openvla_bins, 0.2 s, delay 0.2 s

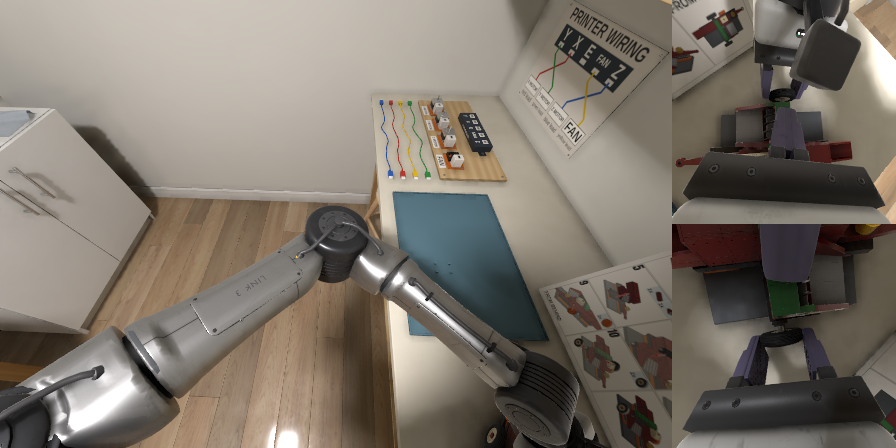R 377 438 373, -30 15 94, 63 -71 31, 45. L 329 361 354, 46 86 23, -78 51 -37, 0. Base. Head 34 54. Camera 596, 0 -59 -81

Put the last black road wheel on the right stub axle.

125 127 129 128 128 128 96 129 128 128 128 128 128 0 128 128 128 128 128
